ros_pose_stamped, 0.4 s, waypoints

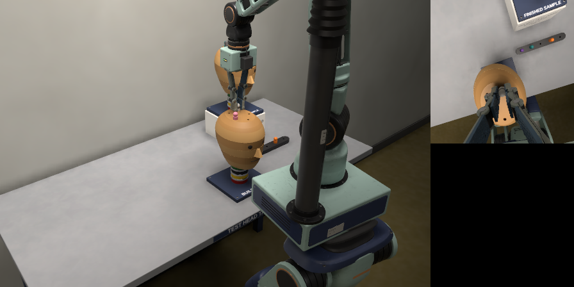R 381 32 275, 0 1 -100, 9 -100 -1, 13. Base. Camera -661 691 851, 76 -42 -50, -49 -87 -1
pose: {position: {x: 0.3807, y: 0.0324, z: 0.2752}, orientation: {x: -0.999, y: -0.044, z: -0.001, w: 0.003}}
gripper: {position: 0.0133}
base: {forward: 0.0000, left: 0.0000, turn_left: 0.000}

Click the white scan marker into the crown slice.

pose: {position: {x: 0.3804, y: 0.0329, z: 0.2753}, orientation: {x: -0.999, y: -0.045, z: 0.000, w: 0.003}}
gripper: {position: 0.0275}
base: {forward: 0.0000, left: 0.0001, turn_left: 0.000}
